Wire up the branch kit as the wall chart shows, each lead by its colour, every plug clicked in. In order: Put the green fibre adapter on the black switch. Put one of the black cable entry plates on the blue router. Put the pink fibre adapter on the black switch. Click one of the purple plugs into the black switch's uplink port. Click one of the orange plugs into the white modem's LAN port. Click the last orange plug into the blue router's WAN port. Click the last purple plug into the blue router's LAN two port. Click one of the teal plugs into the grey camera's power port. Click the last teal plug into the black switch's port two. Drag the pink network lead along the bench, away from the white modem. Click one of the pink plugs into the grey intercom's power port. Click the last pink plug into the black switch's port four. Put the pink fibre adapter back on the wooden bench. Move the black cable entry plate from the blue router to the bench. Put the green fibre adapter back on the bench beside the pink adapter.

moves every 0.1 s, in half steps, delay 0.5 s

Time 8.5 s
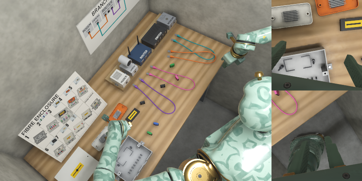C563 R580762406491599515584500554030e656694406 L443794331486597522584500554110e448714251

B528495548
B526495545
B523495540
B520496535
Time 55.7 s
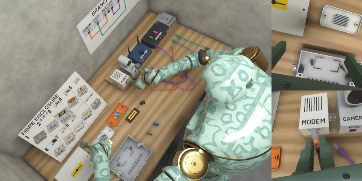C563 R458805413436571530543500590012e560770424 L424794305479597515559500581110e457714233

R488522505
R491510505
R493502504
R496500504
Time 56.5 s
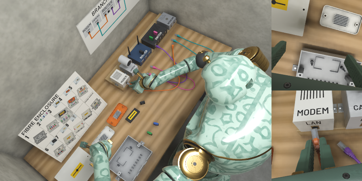C563 R454817413437571531543500590012e557772420 L424794305479597515559500581110e457714233

R501502504500502497500
R499500501495510488500
R496496501490520480500
R494494500487524477500
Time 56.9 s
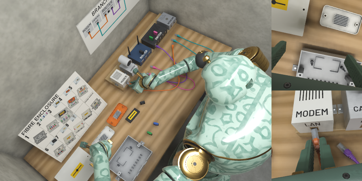C563 R454817413437571531543500590012e557772420 L424794305479597515559500581110e457714233

R493492498486522478500
R496494498491512487500
hold
hold
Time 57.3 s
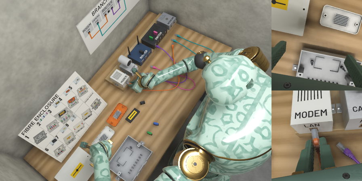C563 R454817413442575532548499588012e556771419 L424794305479597515559500581110e457714233

hold
hold
R496500504
R491500508
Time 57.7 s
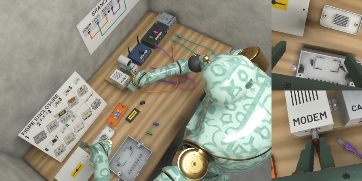C563 R452816413456584532558499581012e547769414 L424794305480597515559500581110e457714233

R488498508
R488500508
R491500508
R488502511
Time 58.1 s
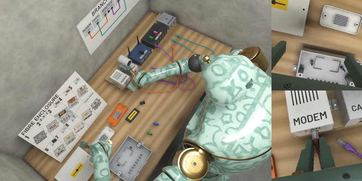C563 R452816413456584532558499581012e547769414 L424794305480597515559500581110e457714233

hold
hold
hold
hold
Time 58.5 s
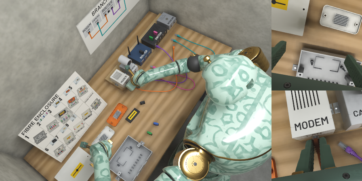C563 R451816414456584532558499581012e545768413 L424794305479597515559500581110e457714233

R493500507
R498500504
R503500500e507500507
R507500496
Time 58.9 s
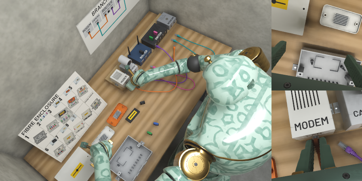C563 R451816414457584532558499582012e545768413 L424794305479597515559500581110e458714233

hold
hold
hold
R507500496499502499515
hold
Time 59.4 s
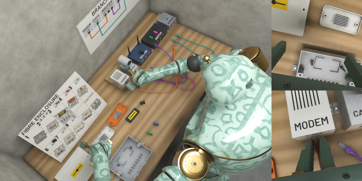C563 R451816414456584532558499582012e545768414 L424794305480597515559500581110e457714233

hold
hold
R501490499
R507472493
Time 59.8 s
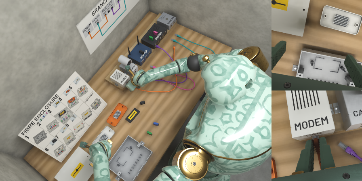C563 R451816414456584532558499581015e546768414 L424794305480597515559500581110e457714233

R520454498500502500500
R536444511500508500500
R553454533499518499500
R566478556497528497500e540510526
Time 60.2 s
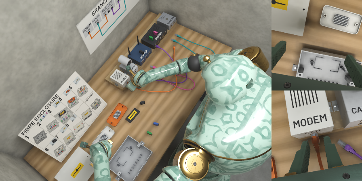C563 R452816414457584532559499581027e546768414 L424794305480597515559500581110e457714233

R575496572497534497500e546510531
R578500578497536497500
R578502578496536496500
R576502577497536497500
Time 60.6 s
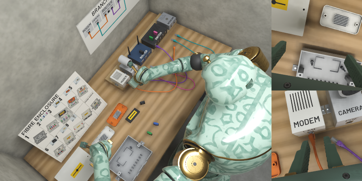C563 R457806415458584534562500579027e549769416 L424794305480597515559500581110e457714233

R578502575497536497500e548504521
R578502575497536497500e547500523
R579502577496536498503e546500521
R578502575496536498500e544498520
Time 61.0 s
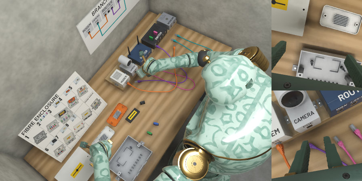C563 R473804430468586540579500561027e559772422 L424794305480597515559500581110e457714233

R577500574496534498500
R577500574496534498500
R577500574496536498500
R577502571496534498500
